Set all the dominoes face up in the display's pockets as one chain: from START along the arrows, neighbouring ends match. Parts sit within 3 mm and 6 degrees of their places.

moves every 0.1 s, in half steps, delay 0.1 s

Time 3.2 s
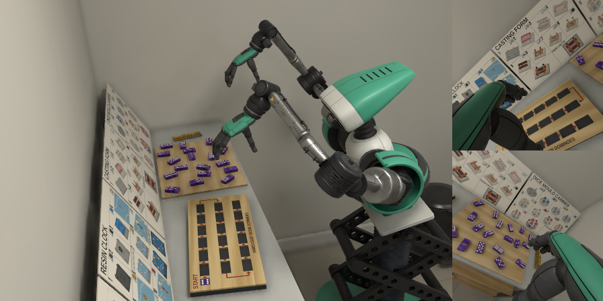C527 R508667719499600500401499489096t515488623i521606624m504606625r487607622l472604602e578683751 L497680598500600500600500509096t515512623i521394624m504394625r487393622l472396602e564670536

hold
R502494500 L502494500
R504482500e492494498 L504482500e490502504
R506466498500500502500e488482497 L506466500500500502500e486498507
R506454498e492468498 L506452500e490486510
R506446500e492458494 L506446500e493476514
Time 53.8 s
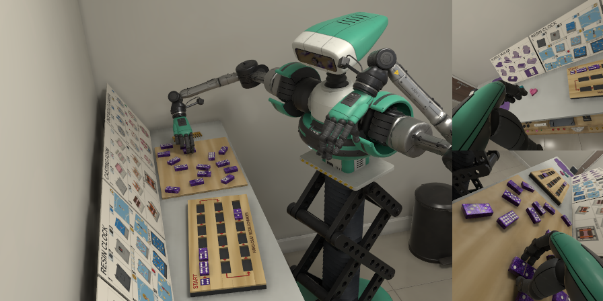C527 R445739724500600497526497404025t515527625i523567626m506567626r490540566l479539559e514669745 L561641524498600499583503555096t515512623i521394624m504394625r487393622l472396602e641654523

Rt501513496i500494498m500494497r500500499l500500499
Rt502524492i499489497m500489495r500500497l501500497
Rt502527490i499487496m500487494
R500498500t502524491i498488496r500500497
R500484500i498488496m499487495r500500497l501500498
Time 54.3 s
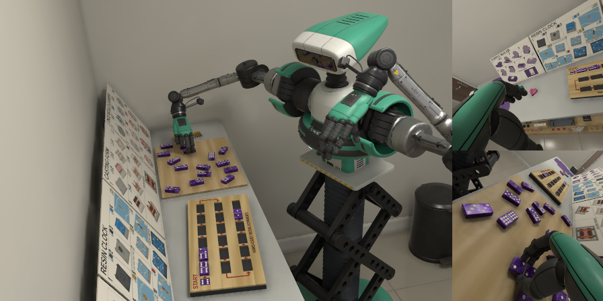C527 R445739724500600497526497404020t515530624i524565625m507565625r490540563l479539557e514669745 L561641524498600499583503555096t515512623i521394624m504394625r487393622l472396602e641654523

R500468498t502523492l500500498
R503462484500506498500t502522493i499489497m499488496r500500497l500500498
R506466464500512498500t502521493m499489496r500500497l500500498
R509470438500518500500i499490497l500501498
R512474416500524500500t502519494m499490496r500501497l500501498
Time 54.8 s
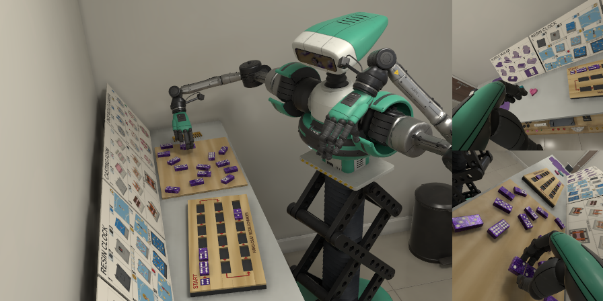C527 R446732719501600497521497402020t515529624i524565625m506565625r490540559l479539554e517670747 L561641524498600499583503555096t515512623i521394624m504394625r487393622l472396602e640654523

R515482395500532500500t502518494i498491497l500501498
R516490381500538500500m500491496e531512512
R516494373498540502500t501517495r499501499l500501499
R518498371498540502500t501518495i499491498
R518498371498542502500t501519494i499490497m500490496r499501499l500501499
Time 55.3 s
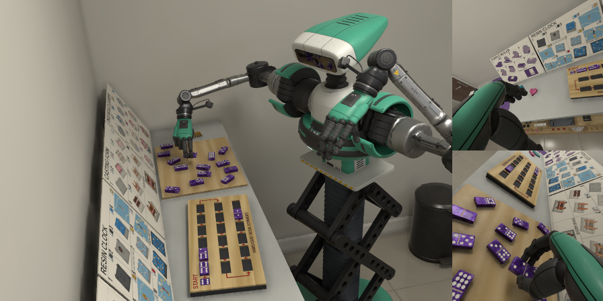C527 R450728691499600498491498400021t515529624i523565625m506565625r490541557l478541551e523672750 L561642524498600499583503555096t515512623i521394624m504394625r487393622l472396602e640654523

R520500371498542502500t502520493r500502499
R518498373498540502500
R518500373498540504500t501520494i499491498m499491497
R518500371500540504500
R518500371500540504500
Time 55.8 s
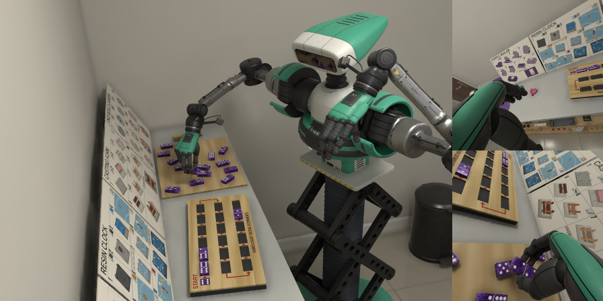C527 R454728659497600498456497410020t515529624i523565625m506565625r490543556l478542551e517667747 L561641524498600499583503555096t515512623i521394624m504394625r487393622l472396602e640654523

R518500371500540504500
R518500371500540504500t502518494e396482413
R516500371502540504500t501517495i499491497e391474387
R514500373504542506500t501516495i499492497m500491496
R514500373504542506500m500492497
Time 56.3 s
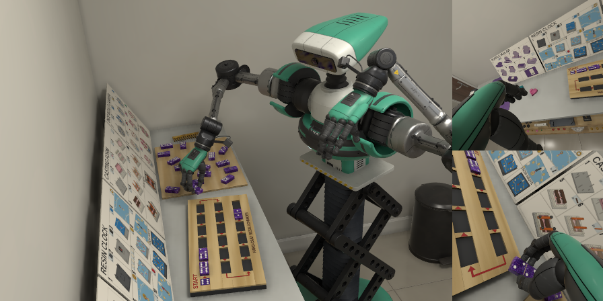C527 R458728626495600500428496431021t515529624i523565625m506565626r490543556l478542551e493663728 L561641525498600499583503555096t515512623i521394624m504394625r487393622l472396602e640654523

R514500373502540506500
R514498371502540506500t502517495i499492498m500491497e448492327
R516500371504540506500t502519494i499491497m500491496e469496322
R516498371504540506500e491502321
R516500375504540506500e512512328
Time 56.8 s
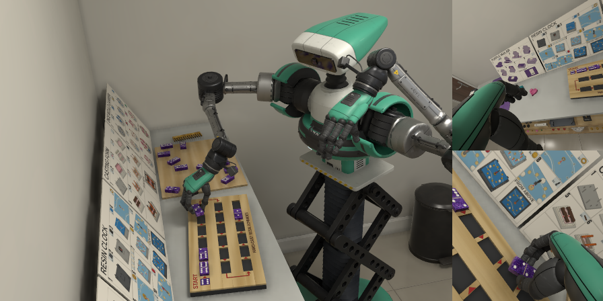C527 R462728593492600504408494461021t515529624i523565625m507565625r490543556l478542551e477660687 L561642524498600498583503555096t515512623i521394624m504394625r487393622l472396602e640654523

R514500385504536506500i499491498e530514345
R513504401502530506500t502520493m499490496e538516370
R510510424502524504500t502521493i499490497
R507516446502518502500
R502516466500512502500t501520494
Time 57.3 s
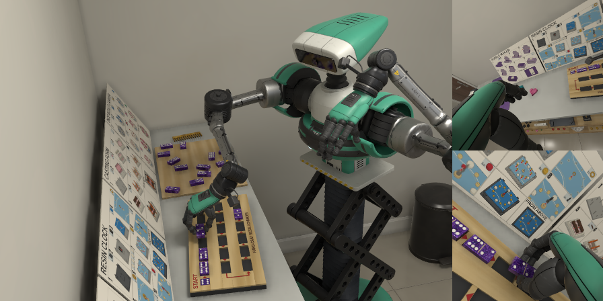C527 R466730567491599510401493488020t515529624i524565625m506565625r490543556l478542551e483664650 L561642524498600499583503555096t515512623i521394624m504394625r487393622l472396602e640654523

R501514482
R500508494500502502500
R500504500
R500502500
hold
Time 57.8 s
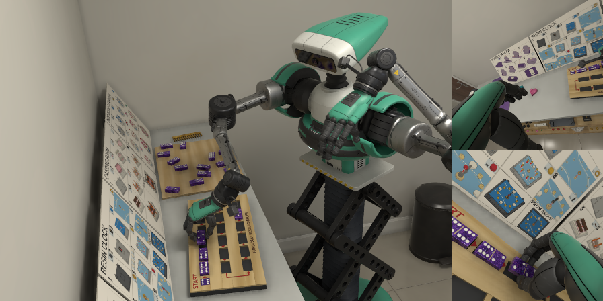C527 R466732564491599511401492492020t515529624i524565625m506565625r490543556l478542551e487666644 L561641524498600499583503555096t515512623i521394624m504394625r487393622l472396602e640654523

R500500500
Rt502519494i499491498m500491497
hold
hold
R502502502498500498500
R504504502496500498500t502518495i498492498
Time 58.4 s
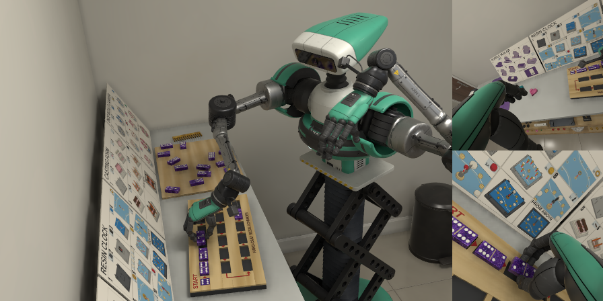C527 R466733564491599511401492492021t515529624i524565625m507565625r490543556l478542551e487667644 L561641524498600499583503555096t515512623i521394624m504394625r487393622l472396602e640654523

R504506502t502517495m499491497
R502506502498498498500t502516495m499492497
R502508500
R500508500500500500500
R502506498
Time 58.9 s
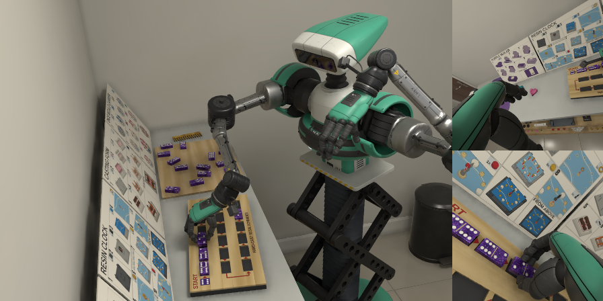C527 R466734564493599508401493491021t516529624i523565626m506565625r490543556l478542551e486667645 L561641524498600499583503555096t515512623i521394624m504394625r487393622l472396602e640654523

hold
R500502500494500496500
R498504504488500493500
R498504506484500491500
R498504506486500491500
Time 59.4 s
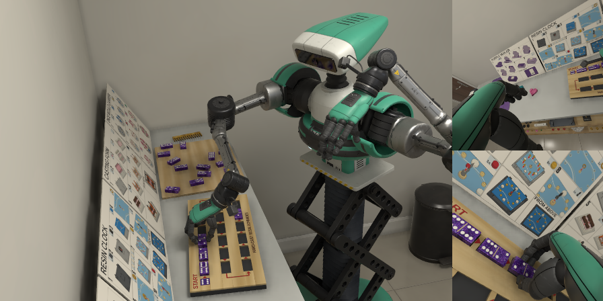C527 R467735564494600505400495492021t516529624i523565625m506565625r490543556l478542551e486668646 L561642524498600499583503555096t515512623i521394624m504394625r487393622l472396602e640654523

R500504504490500494500
hold
R500502500
Rt501517495i499491497
Rt500513497i499493498m500493498
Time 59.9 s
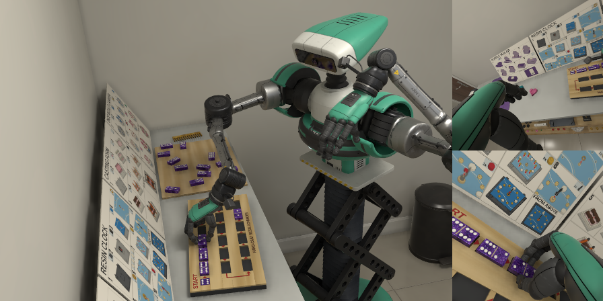C527 R466735564498600497400498492021t516529624i523565626m506565625r490543556l478542551e483669651 L561642524498600499583503555096t515512623i521394624m504394625r487393622l472396602e640654523

R500500500t500504499i500498499m500498499
Rt500499500i500501500m500501500
Rt500499500i500501500m500501500
Rt500498500i500502500m500502500
Rt500498500i500502500m500502500
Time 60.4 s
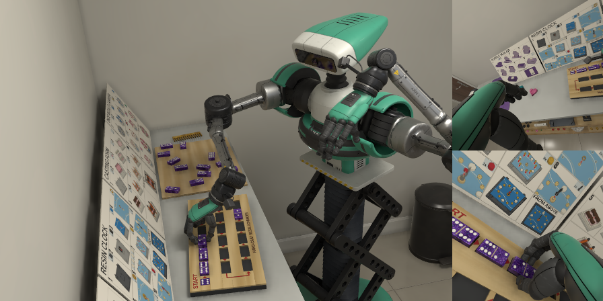C527 R466735564498600497400498492024t516528624i523567625m506566626r490543556l478542551e483669651 L561642524498600499583503555096t515512623i521394624m504394625r487393622l472396602e640654523

Rt500494500i500505500m500506500r500499501l500499501
R500496500t500492500m500507500r500499502
R500490500t500492500m500504500r500498506l500499504
R500476500t499496500r500499504l501499504e498482500
R500466504500498500500t499500500r500497504l501499506
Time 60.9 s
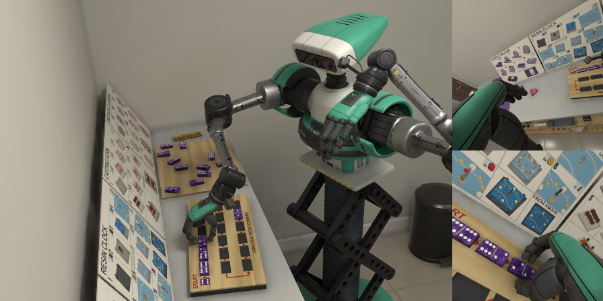C527 R466735564498600498400498492037t516521624i523572626m506573626r490542558l478541552e483669651 L561642524498600499583503555096t515512623i521394624m504394625r487393622l472396602e640654523

R499468518500494500500r500499505
R500476536502488500500l500499504
R499486562502478500500l500500502
R496494584500470498500
R497502608500462498500r500500501e476486633
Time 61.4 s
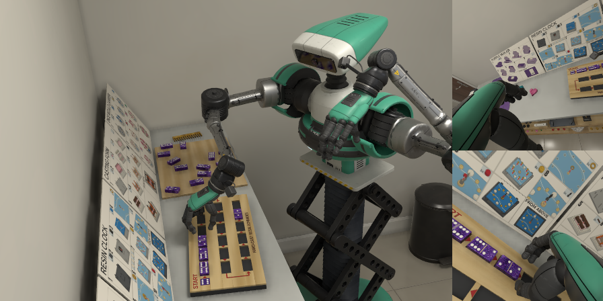C527 R466728571498600498401498483037t515521624i523572626m506573626r490540565l478539559e480664659 L561642524498600499583503555096t515512623i521394624m504394625r487393622l472396602e640654523

R498502622500456498500e486484658
R498500630500452498500e504488666
R498502630502452498500e524500671
R496498628500454500500e546502668
R498500628500454498500e566506663
